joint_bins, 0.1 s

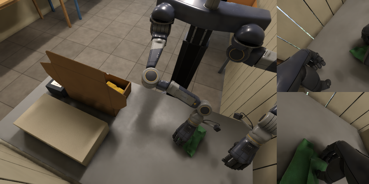R joints -16 67 -92 64 34 -88 107, 486 119 795, 0 1 -100, 94 -34 -1, 32, tips 14 23 124, 21 70 125, 4 70 125, -13 71 122, -27 73 109. L joints 71 91 -102 95 87 -41 6, 521 312 907, 0 0 -100, -94 34 0, 40, tips 15 -19 124, 21 -74 125, 4 -74 125, -12 -75 122, -27 -77 109. Torso joints 550. Base. Camera 858 -24 1642, -55 -21 -81, -40 92 4

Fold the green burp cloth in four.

128 128 128 128 128 128 128 85 128 128 128 128 128 128 128 128 128 128 128 128 128 128 128 128 128 128 128 128 128 128 107 128 128 128 128 128 128 128 128 128 128 128 128 128 128 128 128 128 128 128
